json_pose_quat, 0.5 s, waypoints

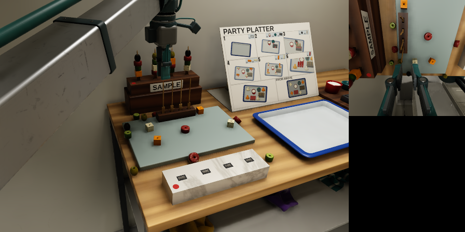R 703 -582 182, 0 0 -100, -100 -4 0, 18. Base. Camera 70 -347 442, 79 -34 -52, -38 -92 3
{"arm": {"position": [0.703, -0.582, 0.182], "rotation": [0.001, 0.720, -0.694, 0.000], "gripper": 0.018}, "base": [0.000, 0.000, 0.000]}

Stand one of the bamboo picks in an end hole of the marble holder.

{"arm": {"position": [0.715, -0.585, 0.179], "rotation": [0.001, 0.701, -0.713, -0.001]}}
